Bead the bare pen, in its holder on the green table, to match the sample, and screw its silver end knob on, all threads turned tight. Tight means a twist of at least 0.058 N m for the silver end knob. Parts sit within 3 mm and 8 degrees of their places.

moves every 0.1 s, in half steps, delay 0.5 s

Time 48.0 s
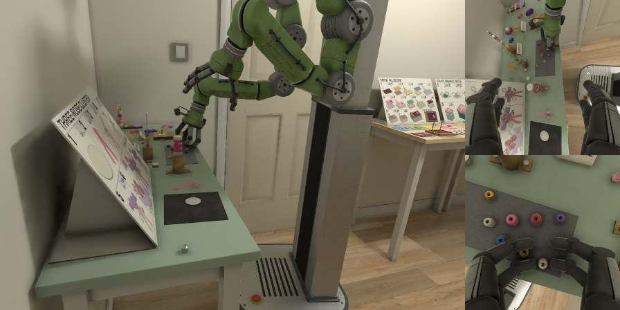C519 R457593531468592479444499583022t518481631i518519630m482519630r482481630e553529557 L487532471460582541591534523126t518574647i518426647m482426647r482574647e574522464

Rt500503500i500495500m500500501r500500501
Rt500503500i500495500m500501500r500499500
Rt500504500i500495500
Rt500504500i500495500
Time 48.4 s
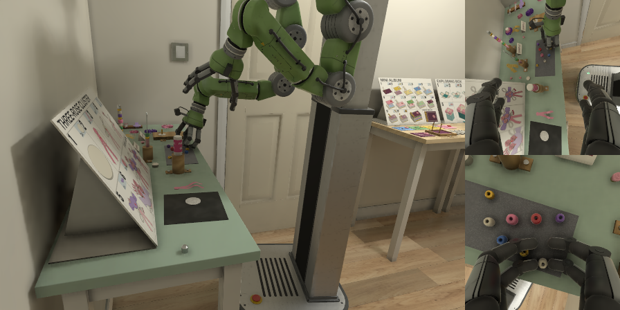C519 R457593531468592479444499583012t518487631i518515630m482515630r482486630e553529557 L487532471460582541591534523126t518574647i518426647m482426647r482574647e574522464

Rt500504500i500496500
Rt500501500i500499500
Rt500500498i500497498m500497499r500503499
R500492500t500500498
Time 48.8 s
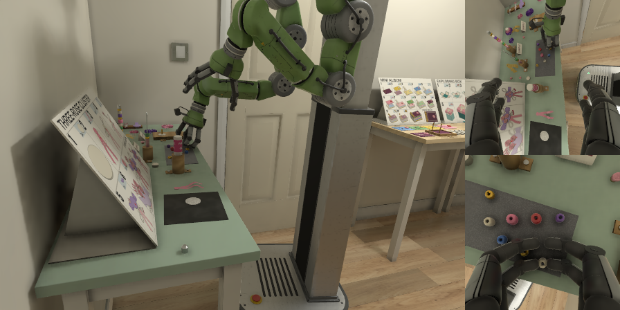C519 R457593532468592479444499583004t518490631i518510630m482514631r482486631e553529557 L487532471459581541591534522126t518574647i518426647m482426647r482574647e574522464

R500478500t500501499i500496498m500496499r500504499
R495460494t500502499
R486446482
R476434467
R465422455500502500500
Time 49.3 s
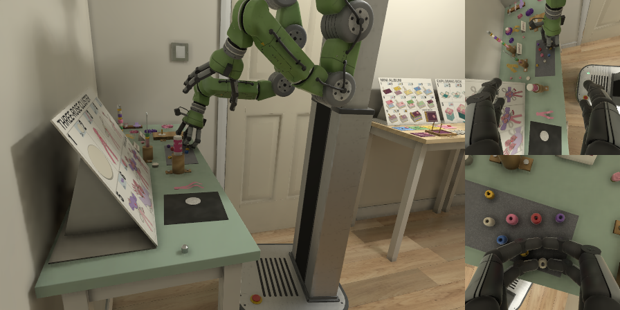C519 R457593531468592479444499583000t518493631i518506631m482514630r482486630e553529557 L487532471460582541591534523126t518574647i518426647m482426647r482574647e574522464

R460416449
R459416447499502498500
R459414447
R459414447e426486471
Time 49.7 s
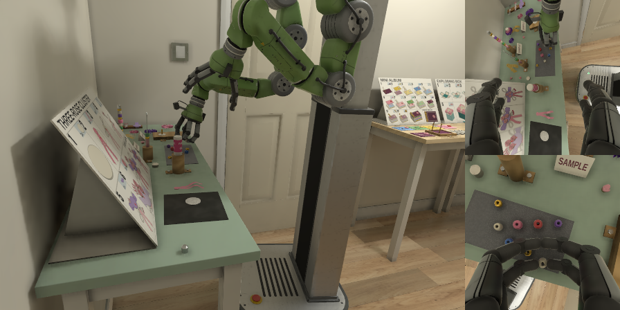C519 R455585530467592479444499583000t518492630i518505630m482513630r482487630e551529557 L487532471460582541591534522126t518574647i518426647m482426647r482574647e574522464

R456422442497502499500e424482468
R450432436e421476462
R449448434e427472460
R453470437500502500500e439474462
